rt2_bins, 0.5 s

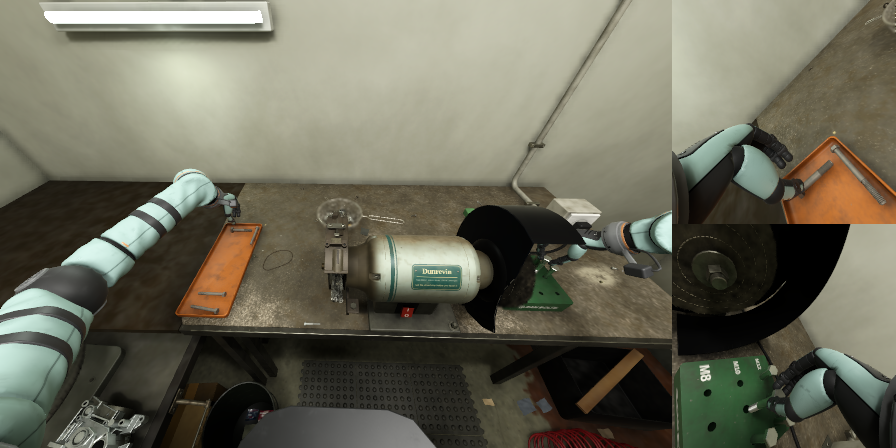R 457 -497 119, 4 -1 -100, 85 52 3, 10, tips 13 28 104, 18 49 105, 3 51 106. L 638 348 68, -3 -2 -100, -100 -7 3, 24, tips 13 -21 104, 18 -57 105, 4 -58 105. Base. Head 2 40. Camera 103 3 550, 73 2 -68, 3 -100 0

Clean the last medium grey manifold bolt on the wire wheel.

0 126 129 123 128 128 128 255 128 128 128 128 128 128 128 128 128 128 127 110 129 128 127 192 128 125 128 128 129 128 128 129 128 128 128 128 128 128
